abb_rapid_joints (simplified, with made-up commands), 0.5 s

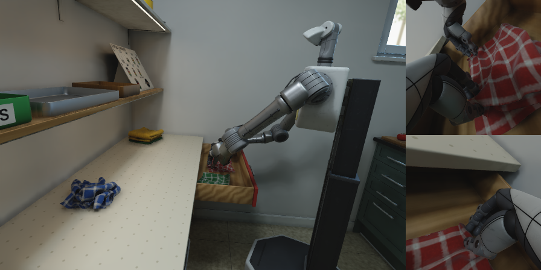R joints 21 20 -31 70 -4 -54 69, 689 -276 707, 8 11 -99, 89 -45 2, 11, tips 17 38 133, 24 65 135, 6 66 135, -11 65 132. L joints 46 14 -88 60 -6 -13 59, 625 -111 703, 25 -12 -96, -48 84 -23, 15, tips 16 -35 134, 25 -63 137, 7 -69 137, -12 -65 133. Torso joints 801. Base. Camera 54 1237 1313, 42 -87 -26, -89 -46 7
T_ROB_R: MoveAbsJ [21.2,19.9,-30.6,70.3,-3.8,-53.7,68.8], v10, fine, tool0;
T_ROB_R: g_MoveTo 10.7;
T_ROB_R: Set_thumb [16.6,38.5,133.4];
T_ROB_R: Set_index [24.4,65.0,134.9];
T_ROB_R: Set_middle [6.1,65.8,135.0];
T_ROB_R: Set_ring [-11.1,64.7,132.1];
T_ROB_L: MoveAbsJ [45.6,13.8,-88.2,59.7,-6.2,-13.3,59.3], v10, fine, tool0;
T_ROB_L: g_MoveTo 14.8;
T_ROB_L: Set_thumb [16.0,-34.8,133.9];
T_ROB_L: Set_index [25.3,-63.0,137.4];
T_ROB_L: Set_middle [6.7,-68.6,136.9];
T_ROB_L: Set_ring [-11.5,-65.2,132.7];
Set_torso [801.1];
Set_base [0.0,0.0,0.0];

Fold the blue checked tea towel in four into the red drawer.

T_ROB_R: MoveAbsJ [21.3,19.9,-30.6,70.2,-3.8,-53.6,68.8], v10, fine, tool0;
T_ROB_R: g_MoveTo 31.0;
T_ROB_R: Set_thumb [14.5,27.0,134.6];
T_ROB_R: Set_index [24.4,74.4,136.0];
T_ROB_R: Set_middle [6.1,74.4,135.8];
T_ROB_R: Set_ring [-11.1,74.6,131.8];
T_ROB_L: MoveAbsJ [49.1,14.8,-93.4,62.1,-0.8,-16.2,60.5], v50, fine, tool0;
T_ROB_L: g_MoveTo 44.2;
T_ROB_L: Set_thumb [13.6,-20.9,133.8];
T_ROB_L: Set_index [24.7,-80.5,135.5];
T_ROB_L: Set_middle [6.7,-81.0,134.8];
T_ROB_L: Set_ring [-11.7,-80.9,131.6];
Set_base [0.0,0.1,0.0];
